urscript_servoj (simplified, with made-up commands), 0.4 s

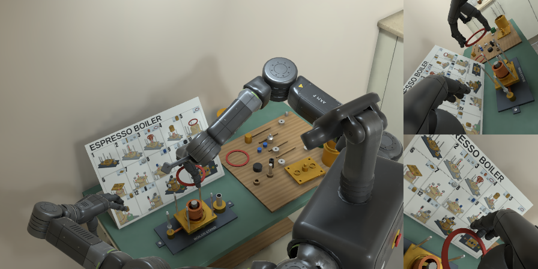R joints 107 16 -103 101 67 -98 109, 492 -53 239, -2 -10 -99, 88 -47 3, 84, tips 14 1 124, 21 104 125, 4 96 126, -12 100 121, -18 34 63. L joints 78 22 -45 31 103 -98 -88, 597 196 209, -4 -28 -96, 10 95 -28, 96, tips 15 12 123, 21 -106 124, 4 -106 125, -13 -107 122, -28 -104 102. Torso joints 292. Base. Camera -147 727 1281, 45 -60 -66, -83 -56 -6
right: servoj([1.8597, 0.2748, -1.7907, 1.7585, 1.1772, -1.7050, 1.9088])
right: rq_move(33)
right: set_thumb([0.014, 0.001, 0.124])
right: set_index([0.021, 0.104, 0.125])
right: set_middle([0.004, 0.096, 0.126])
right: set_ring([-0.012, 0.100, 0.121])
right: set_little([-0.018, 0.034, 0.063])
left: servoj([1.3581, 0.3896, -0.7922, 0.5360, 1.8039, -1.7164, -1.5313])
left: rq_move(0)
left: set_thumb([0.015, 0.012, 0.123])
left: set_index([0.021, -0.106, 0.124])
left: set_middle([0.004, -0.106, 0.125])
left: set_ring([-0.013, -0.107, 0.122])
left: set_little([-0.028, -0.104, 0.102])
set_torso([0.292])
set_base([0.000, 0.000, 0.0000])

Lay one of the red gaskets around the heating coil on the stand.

right: servoj([1.6871, 0.2317, -1.9189, 1.7229, 1.0029, -1.6038, 2.0258])
right: rq_move(72)
right: set_thumb([0.014, 0.011, 0.125])
right: set_index([0.021, 0.106, 0.124])
right: set_middle([0.004, 0.088, 0.126])
right: set_ring([-0.012, 0.099, 0.121])
left: servoj([1.3585, 0.3911, -0.7915, 0.5404, 1.8047, -1.7172, -1.5276])
set_torso([0.290])
